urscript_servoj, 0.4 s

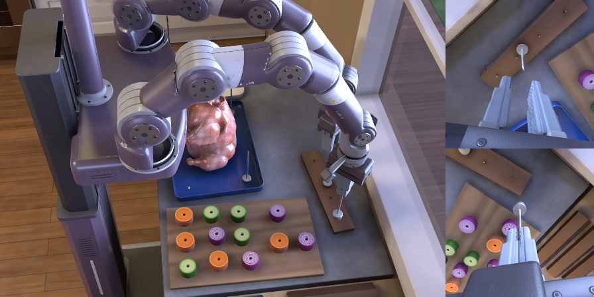R joints 1 48 25 74 0 33 -48, 523 -197 1013, 1 0 -100, 72 -69 0, 4. L joints -24 71 3 64 0 42 156, 537 -23 985, 0 0 -100, -74 -67 0, 24. Torso joints 903. Base. Camera 120 -1040 2195, 8 65 -76, 99 -12 0
servoj([0.0181, 0.8358, 0.4391, 1.2832, 0.0062, 0.5726, -0.8339]) # right
rq_move(245) # right
servoj([-0.4196, 1.2370, 0.0558, 1.1130, -0.0026, 0.7366, 2.7307]) # left
rq_move(190) # left
set_torso([0.903])
set_base([0.000, 0.000, 0.0000])

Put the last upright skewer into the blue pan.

servoj([0.0187, 0.8358, 0.4393, 1.2833, 0.0079, 0.5726, -0.8354]) # right
rq_move(255) # right
servoj([-0.4425, 1.3153, 0.0226, 1.0102, 0.0049, 0.7852, 2.7919]) # left
set_base([0.000, 0.000, -0.0003])
